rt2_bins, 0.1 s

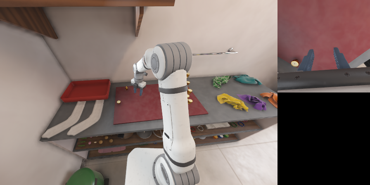R 557 173 142, -5 3 -100, -55 -83 0, 46. Base. Camera 5 152 691, 71 2 -70, 3 -100 0

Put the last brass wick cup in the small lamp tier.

0 126 145 122 128 128 129 147 128 128 128
